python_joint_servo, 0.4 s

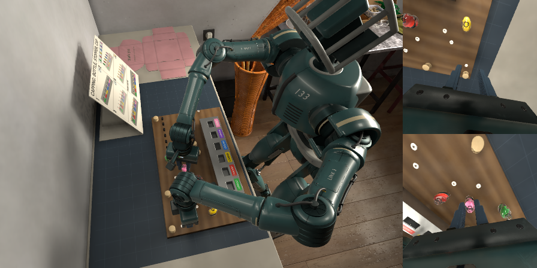R joints 104 -6 -125 66 -60 64 -6, 502 47 56, 0 0 -100, 92 -40 0, 21. L joints 105 43 -115 85 -77 77 -142, 525 262 105, -1 0 -100, 0 100 0, 38. Torso joints 369. Base. Camera 551 572 914, -14 -61 -78, -98 22 0
right.servo_j([1.813, -0.098, -2.187, 1.159, -1.050, 1.120, -0.100])
right.gripper.move(0.021)
left.servo_j([1.832, 0.750, -2.003, 1.481, -1.351, 1.348, -2.477])
left.gripper.move(0.038)
torso.move(0.369)
base.move(0.000, 0.000, 0.000)

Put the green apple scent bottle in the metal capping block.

right.servo_j([1.989, 0.122, -2.165, 1.540, -1.081, 1.097, -0.103])
right.gripper.move(0.000)
